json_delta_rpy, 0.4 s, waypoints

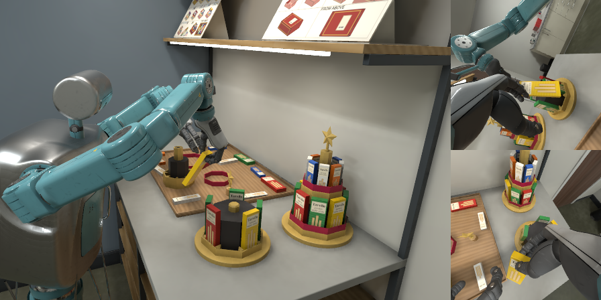R 521 -23 241, -29 50 -82, 72 -44 -53, 11, tips 15 31 124, 21 56 126, 5 58 125. L 481 66 231, 49 -17 -85, -22 92 -31, 61, tips 15 -8 125, 21 -84 125, 4 -85 125. Base. Camera 527 -943 568, 5 95 -32, 100 -4 3

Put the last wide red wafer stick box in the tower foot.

{"right": {"position": {"x": 7.5, "y": -4.1, "z": -24.1}, "rotation": {"roll": -7.1, "pitch": -13.0, "yaw": -10.1}, "grip": 0.00, "thumb": {"thumb_x": 1.2, "thumb_y": 11.2, "thumb_z": -3.5}, "index": {"index_x": -0.6, "index_y": -8.3, "index_z": -2.9}, "middle": {"middle_x": 0.1, "middle_y": -3.1, "middle_z": -1.3}}, "left": {"position": {"x": 52.2, "y": 48.7, "z": -25.7}, "rotation": {"roll": -8.5, "pitch": 12.6, "yaw": 20.6}, "grip": 0.63, "thumb": {"thumb_x": -0.1, "thumb_y": 0.0, "thumb_z": 0.0}, "middle": {"middle_x": 0.1, "middle_y": 0.3, "middle_z": 0.0}}, "base": {"forward": -0.1, "left": 0.0, "turn_left": 0.0}}
